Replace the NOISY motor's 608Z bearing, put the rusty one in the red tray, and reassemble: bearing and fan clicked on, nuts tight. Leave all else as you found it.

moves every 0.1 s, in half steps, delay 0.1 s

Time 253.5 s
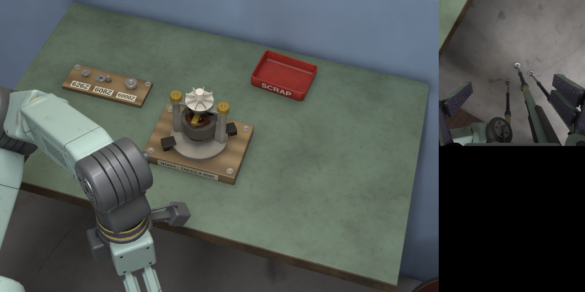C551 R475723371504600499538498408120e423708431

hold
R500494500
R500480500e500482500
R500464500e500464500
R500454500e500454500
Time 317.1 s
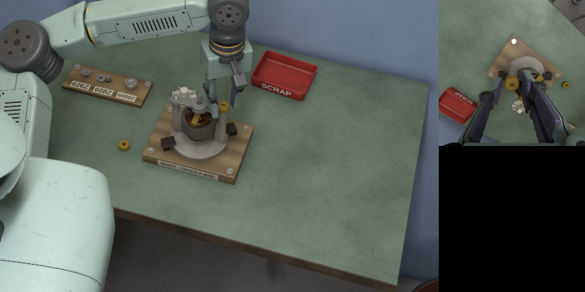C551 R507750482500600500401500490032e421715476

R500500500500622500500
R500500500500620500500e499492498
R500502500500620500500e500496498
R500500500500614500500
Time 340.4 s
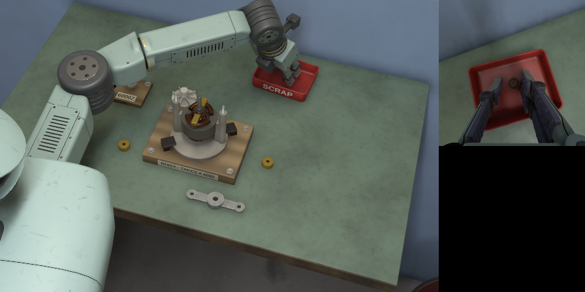C551 R543782537529589535578500437034e444735478

hold
R500478502500500500504
R494456500502502500500
R472438497508510502500
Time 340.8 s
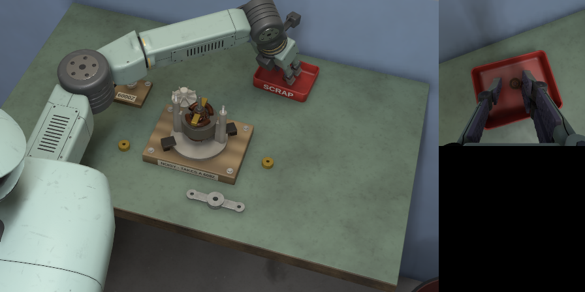C551 R543778537529589536577500437038e443733478

R446436494513518505500
R420436496518524511500
R407442493521530514500
R399450493521532516500
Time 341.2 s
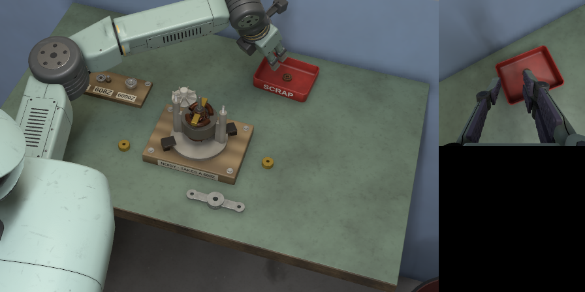C551 R531767536529586541568511428038e432727479

R393460491520530519500
R390474493517530523500
R387484492516532527500
R386494494512530526500
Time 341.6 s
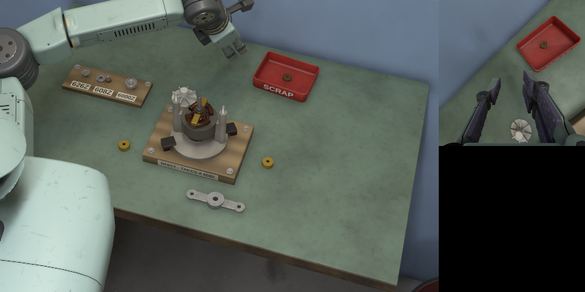C551 R506759534527584547545532417038e406720475

R382498493512530528500
R384500493509528529500
R385500491509528529500e419494463
R385502491507528529500
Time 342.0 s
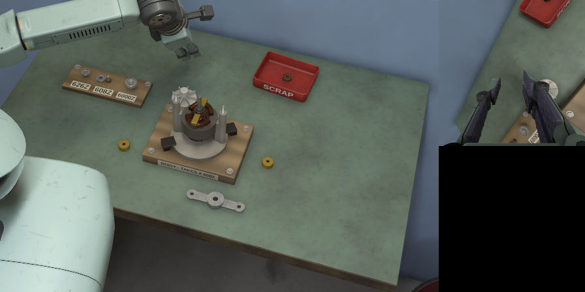C551 R482758532520585549520546413038e387717468

R384504493505530528500
R384506495496530530500
R386512496486528530500
R395520498472526528500
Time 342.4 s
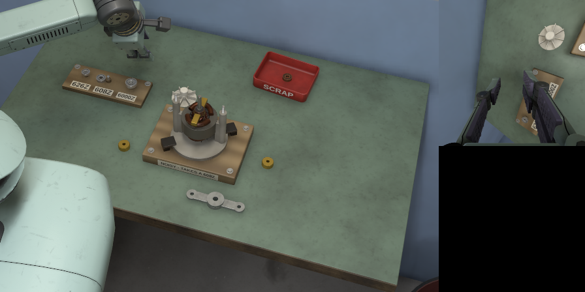C551 R462759530513588546495547412038e375717461

R402526502461522525500
R421532503456518520500
R435536502457514516500
R458542502462510511500
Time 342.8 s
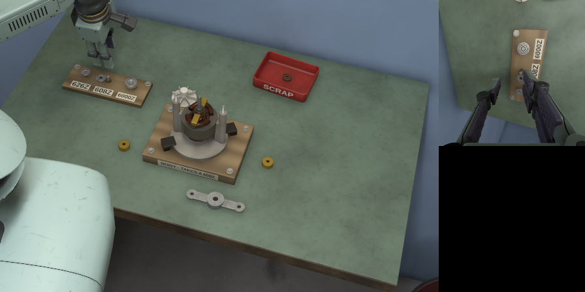C551 R441766530504599516474516405038e373719460

R479546503471506507500
R493546502480502505500
R500538502489500503500
R502522500
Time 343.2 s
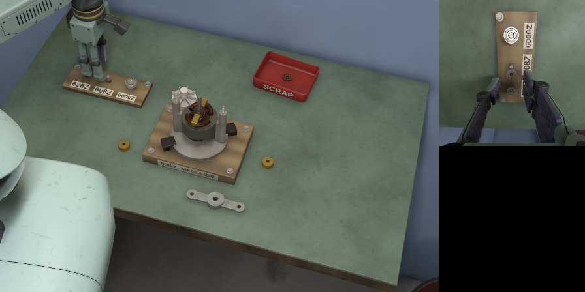C551 R439775531500600500471500404038e378723465

R500508500
hold
hold
R502514500500500500493
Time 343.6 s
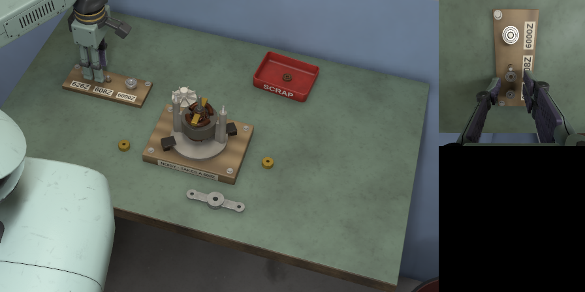C551 R439776531500600500471500404038e378724465

R506526501
R506532501
R502528500
R500516498
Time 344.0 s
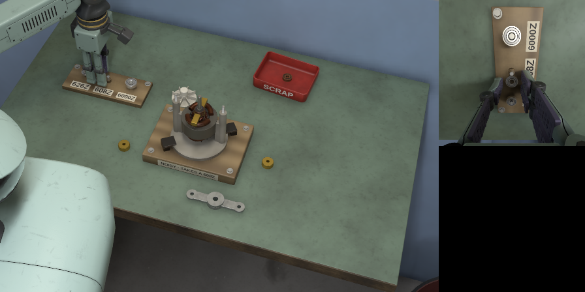C551 R439781531500600500471500404031e378726465

R500506500
R500500500
hold
R500500500500500500469
hold
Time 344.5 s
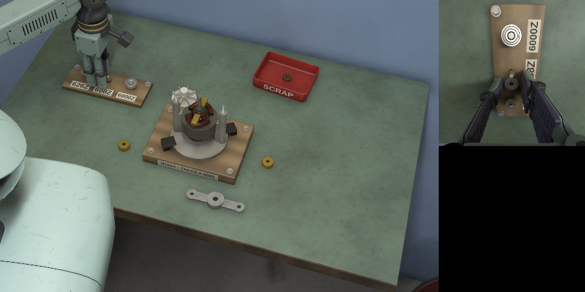C551 R439782531500600500471500404031e377727466

hold
hold
hold
hold
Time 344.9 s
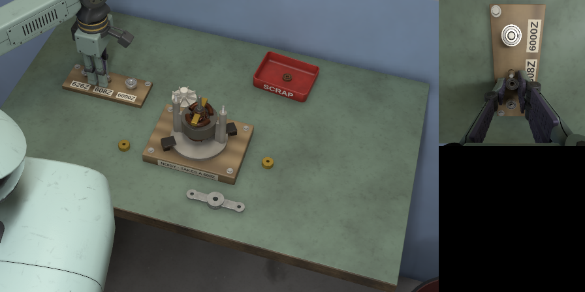C551 R439782531500600500471500404020e377727466

hold
hold
hold
hold
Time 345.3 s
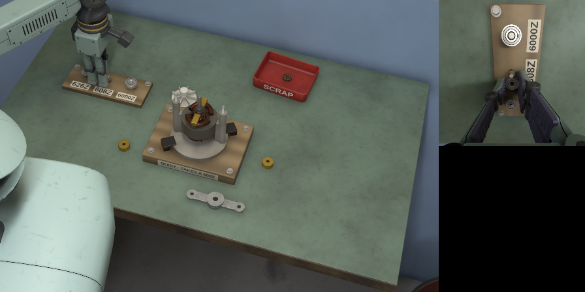C551 R439782531500600500471500404020e377727466

R500482500
R500462498
R505446495
R513446489
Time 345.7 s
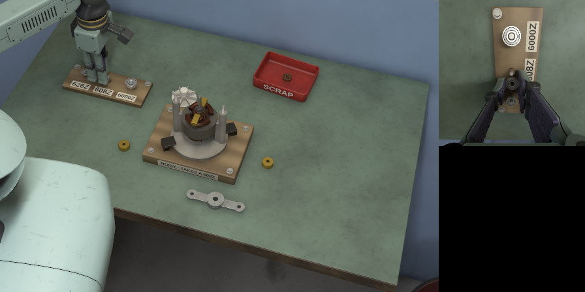C551 R439778531500600500471500404019e378725465

R533440475
R550432459
R560430451
R563428448
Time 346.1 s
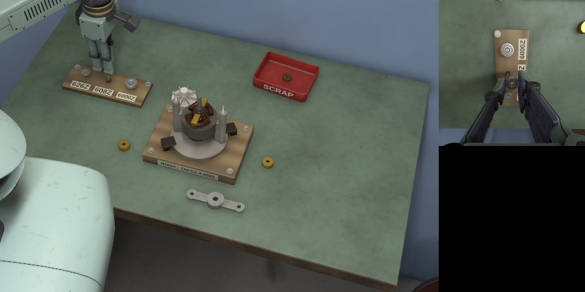C551 R447764525500600500471500404019e382716465

R567430447
R565432446
R565438446
R568440445
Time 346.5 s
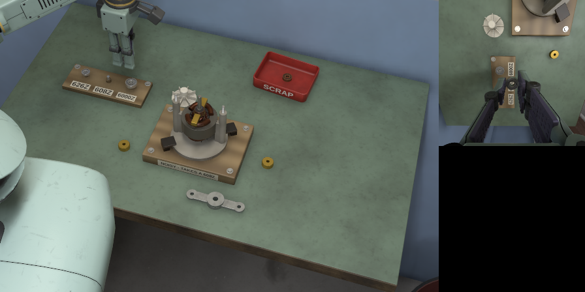C551 R459752515500600500471500404019e387710465

R573450442
R575460439
R580474436
R583486434
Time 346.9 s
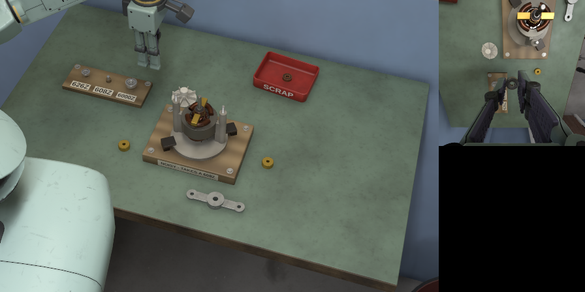C551 R476740502500600500471500404019e398702465

R578494435e552510522
R571500442e550518523
R559508453e541512517
R544516464
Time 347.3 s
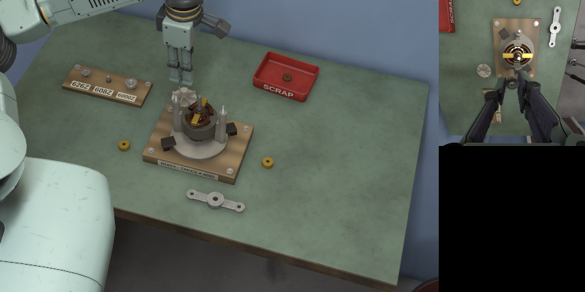C551 R491739489500600500471500404019e408703469

R523522481
R508526494
R500520500
hold
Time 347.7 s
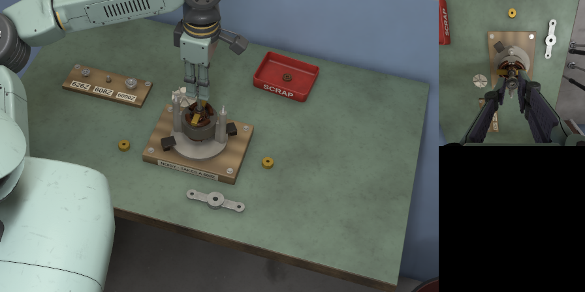C551 R496744486500600500471500404019e410704470

hold
hold
R500502502
R501506502
R501510502
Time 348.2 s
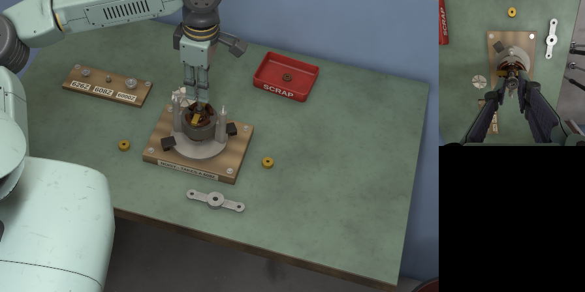C551 R496744486500600500471500404019e410705470

R500512500
R500512500
R500512500
R500514500
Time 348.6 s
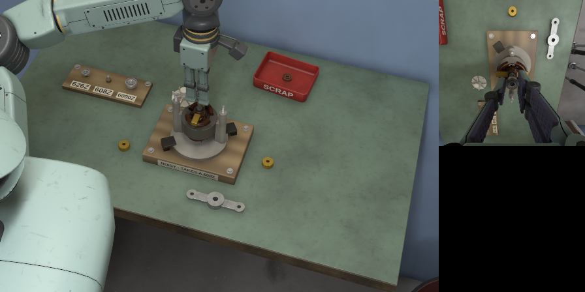C551 R496746486500600500471500404019e409705470

R500512500
R500512500
R500512500
R500512500
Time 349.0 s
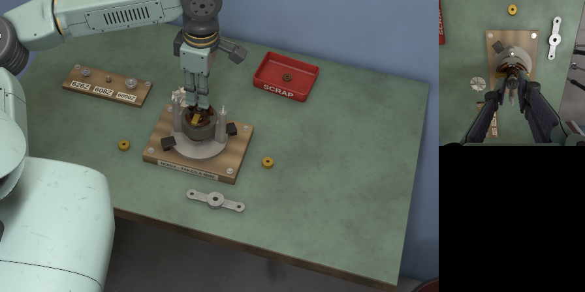C551 R496749486500600500471500404019e409707471

R500512500
R500512500
R500512500
R500510500
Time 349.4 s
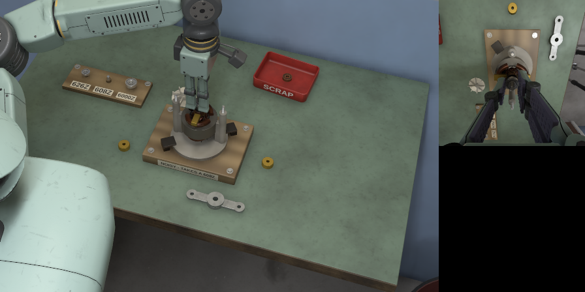C551 R496752486500600500471500404019e408708471

R500510500
R500508500
hold
hold
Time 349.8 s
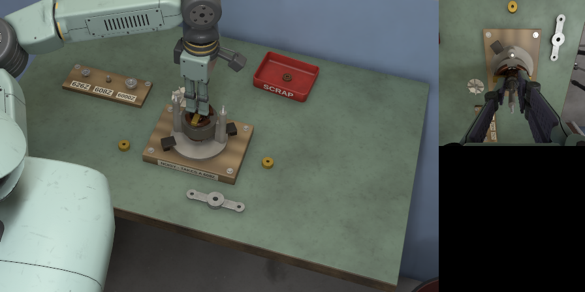C551 R496754486500600500471500404019e408709472

hold
R500500500500500500510
R500500500500500500507
hold
hold
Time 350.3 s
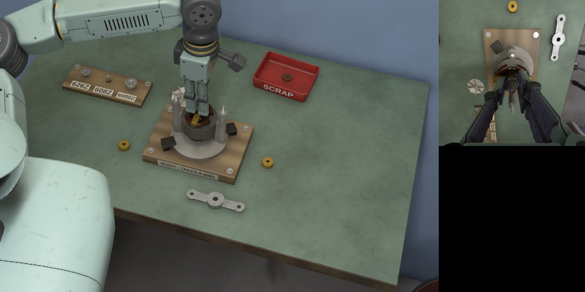C551 R496754486500600500471500404023e408709472

R500496500
R500486498
R500484498
hold
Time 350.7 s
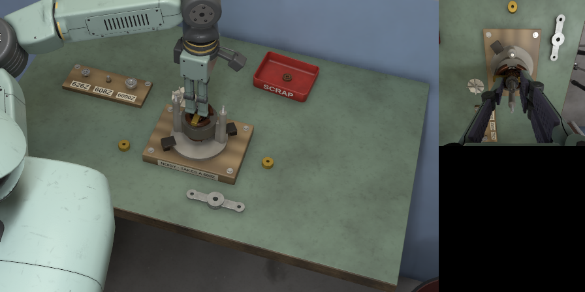C551 R496753486500600500471500404027e408708471

hold
hold
R500500500500500500485
hold
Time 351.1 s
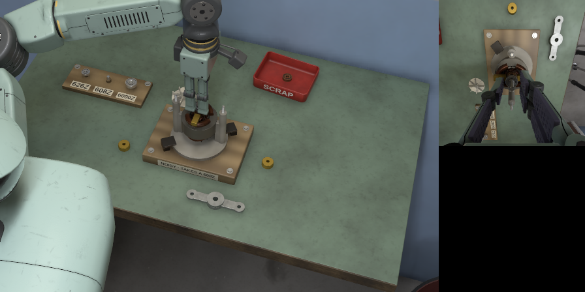C551 R496751486500600500471500404026e408708471

hold
hold
hold
hold
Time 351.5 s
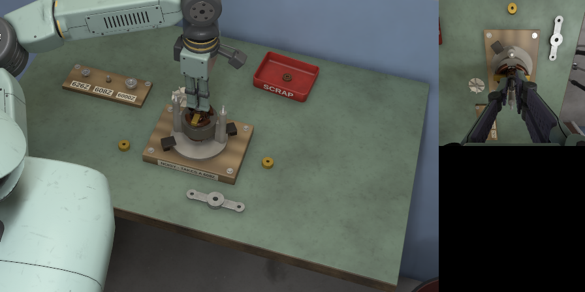C551 R496751486500600500471500404012e408708471

R500502500
R500508500
R500512500
R500512500
R500516502
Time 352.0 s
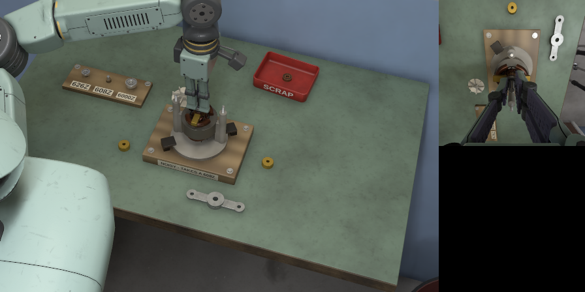C551 R496752486500600500471500404012e408708471

R500520502
R500524502
R500528502
R500534502
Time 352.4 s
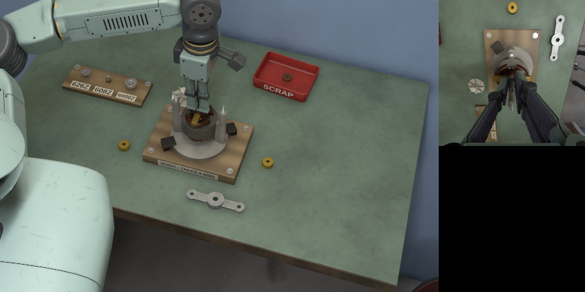C551 R496753486500600500471501404012e408708471

R500538502
R501504502500500500500
hold
hold
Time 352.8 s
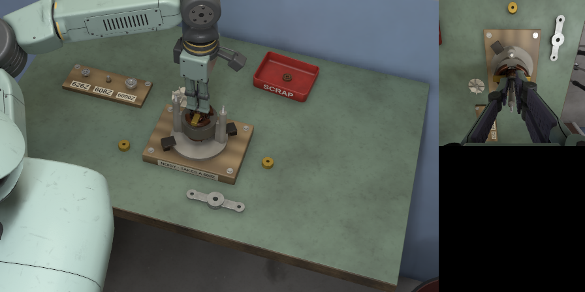C551 R496752486501600501471501404012e408708471

R498504500
hold
hold
R498486500500500502538
R498468500
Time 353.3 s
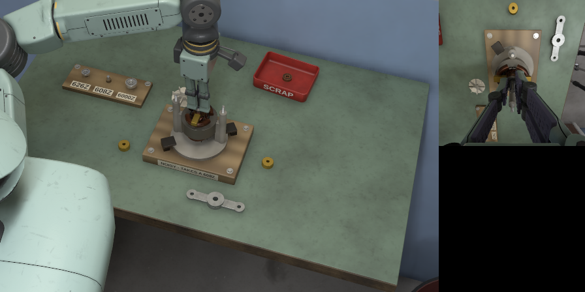C551 R496752486501600501471501404011e408708471

R499458498505500497500
R499458496511500490500
R498466493520500485500e467500494
R498474491526500480500e457518499
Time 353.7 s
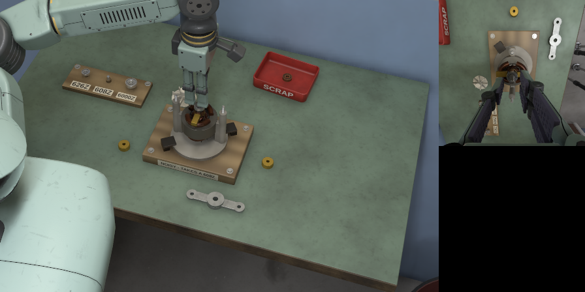C551 R496745485503600504471505404031e407705469

R501486480529500474500e448520495
R502492468527500474500e447514491
R506498452525500473500e459530500
R511504441523500475500e471538507
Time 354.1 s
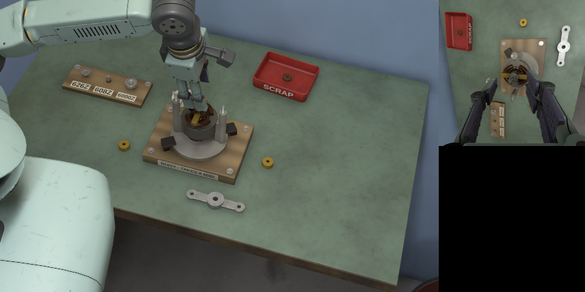C551 R496741480521594525475530408050e395709468

R515522432515502481500
R516534428504502491500
R517546434491500504500
R516556444480500515500
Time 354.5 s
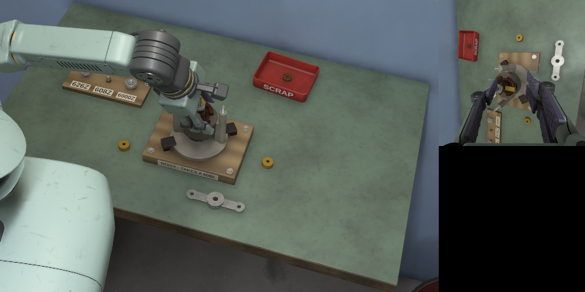C551 R499746466532589534478541412049e396712470

R517564451473502524500
R516566453471502526500
R516568453471500526500
R515568458473500526500
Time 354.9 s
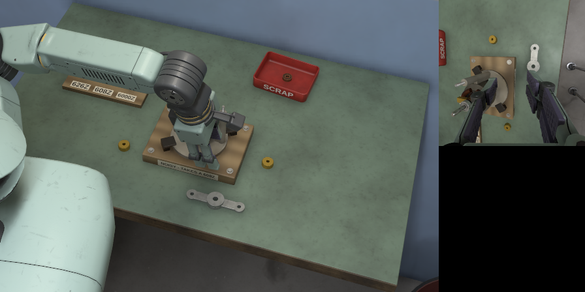C551 R502759456517597516473520406049e409713474

R512566470478500523500
R508564484483500518500
R504554493489500512500
R500542498
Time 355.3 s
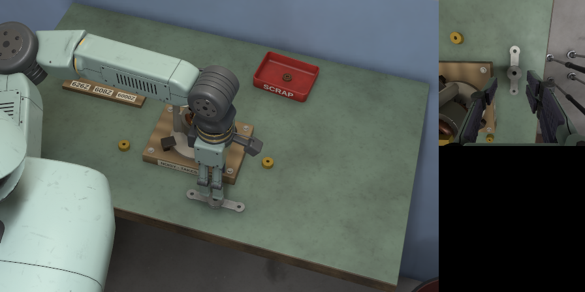C551 R505773450501600501471502404049e418718476

R500522502500500502500
hold
R500500500
hold
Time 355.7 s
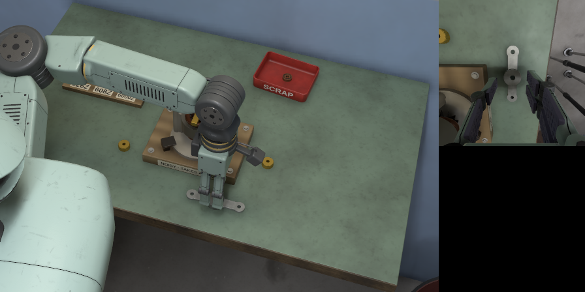C551 R505777450500600500471500404049e419719477

R500502500500500500493
R500510500e501514504
R500522500e500518506
R500528500
R500528498
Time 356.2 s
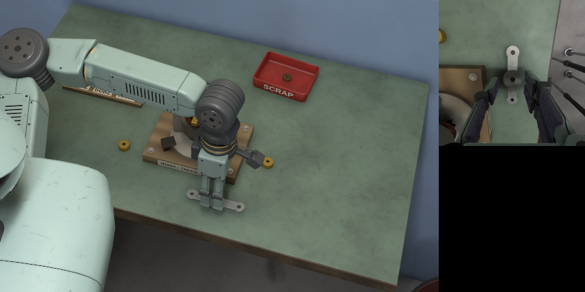C551 R505780450500600500471500404042e419721477

R500526498
R500522500
R500512500
hold
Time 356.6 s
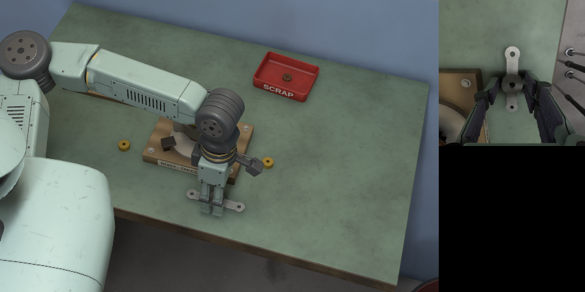C551 R505785450500600500471500404043e419723478

hold
R500500500500502500483
hold
hold
hold
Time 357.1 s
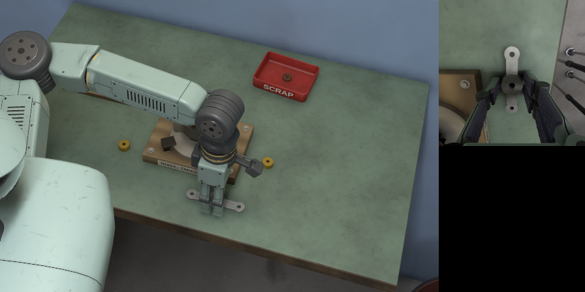C551 R505785450500600500470500405034e419724478

hold
hold
R500500500500500500492
hold
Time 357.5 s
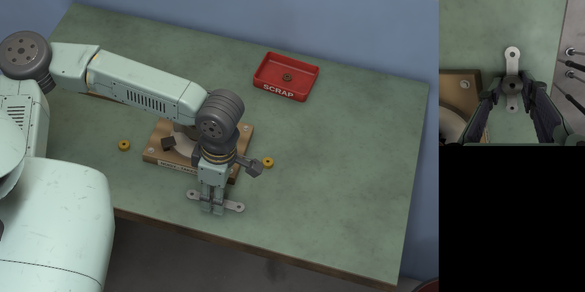C551 R505785450500600500470500405033e419724478

hold
hold
R500478500
R500456502
R498432508
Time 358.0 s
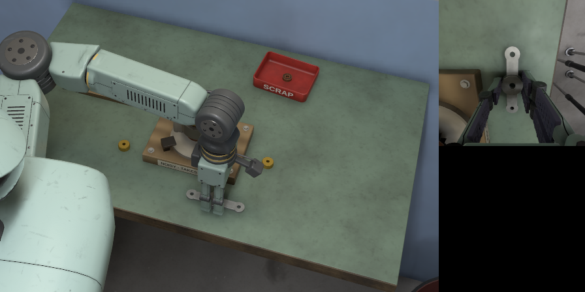C551 R505782450500600500470500405033e419722478

R496418517
R492406531
R489404545
R488402555500498500500
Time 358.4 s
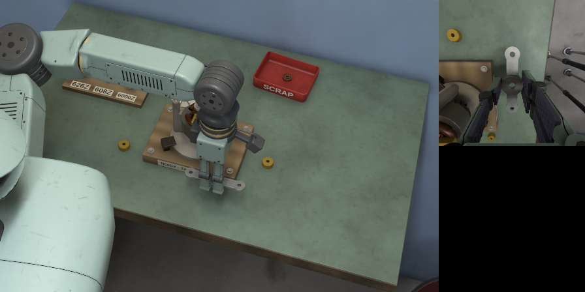C551 R504768454500600500470500405033e417716476

R487404559
R484408564500500500500
R482420570
R481440582
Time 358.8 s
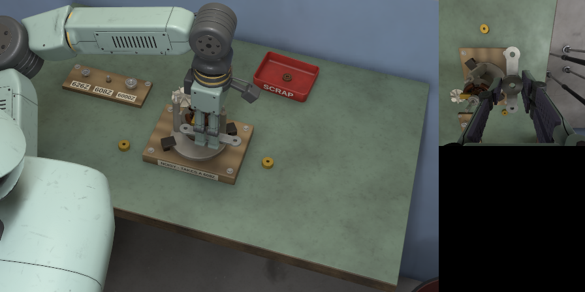C551 R500746467500600500471500404033e413709473

R480462588
R481490576
R486510556
R494524533
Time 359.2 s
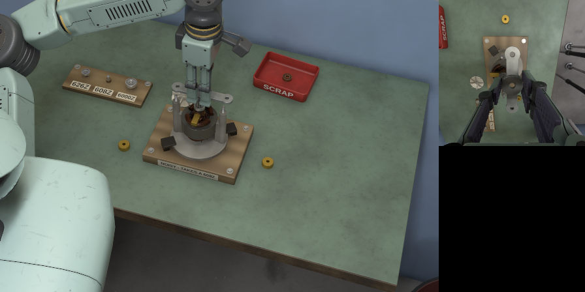C551 R496739483500600499471499404033e412709473

R499530512
R500520500
hold
R500500500
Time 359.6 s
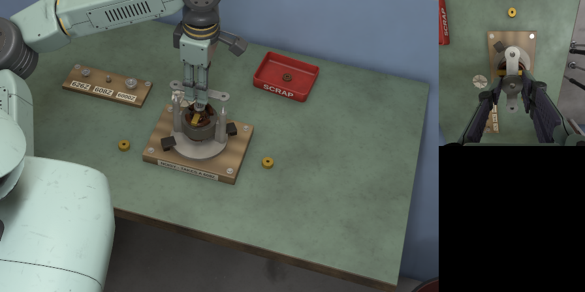C551 R496744486500600500471500404033e411711473

hold
hold
R500504500500498500500
R500508500
R500512500
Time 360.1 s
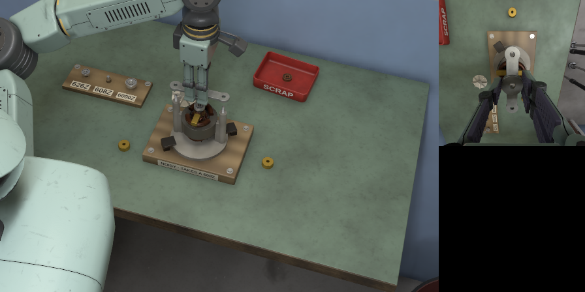C551 R496744486500600500471500404033e411711473

R500512500
R500512500
R500510500
R500510500
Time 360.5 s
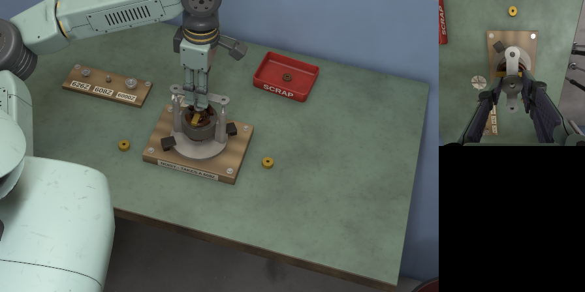C551 R496746486500600500472500404033e410712474

R500510500
R500510500
R500510500
R500510500
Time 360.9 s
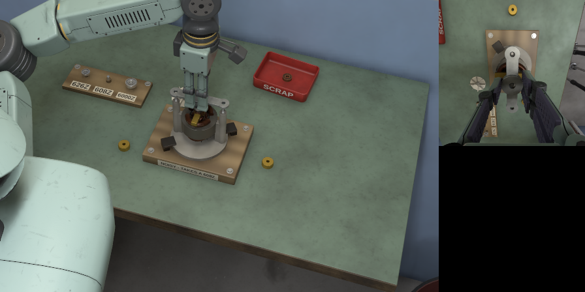C551 R496749486500600500472500404033e410714474

R500510500
R500512500
R500512500
R500510500
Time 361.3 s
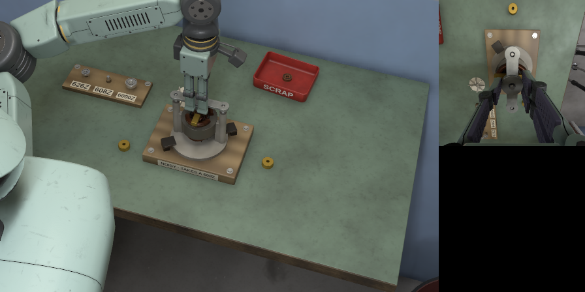C551 R496751486500600500471500404033e410715474

R500510500
R500512500
R500510500
R500506500
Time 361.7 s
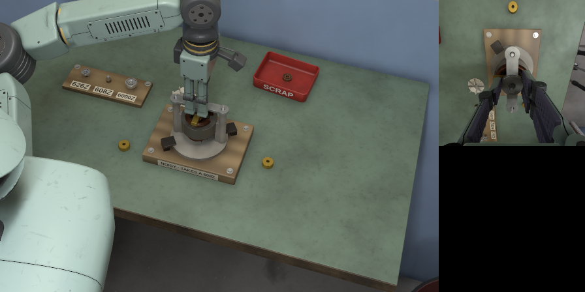C551 R496753486500600500471500404033e409716475

hold
hold
R502502500500500500511
hold
hold
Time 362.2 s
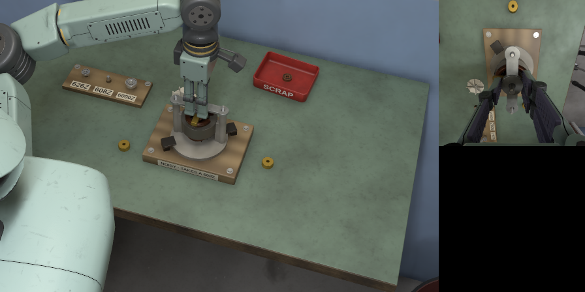C551 R496754486500600500472500404037e409716475

hold
hold
hold
R500482500500500500496
R498464500
